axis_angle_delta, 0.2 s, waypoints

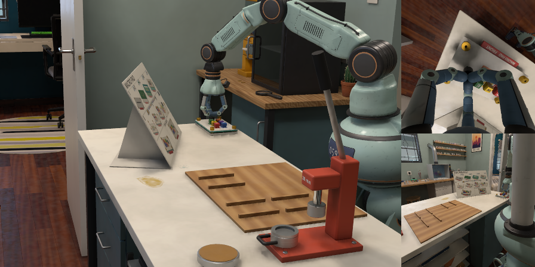R 308 -546 43, -1 0 -100, -1 100 0, 2, tips 0 -10 131, 7 4 131, -8 5 131. Base. Camera 1094 1587 590, -32 -91 -26, -95 32 2

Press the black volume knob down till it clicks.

position: -0.1 0.0 -0.6; gripper: 0.4; thumb: 0.0 0.1 0.1; index: 0.2 0.0 0.1; middle: -0.1 0.0 0.1
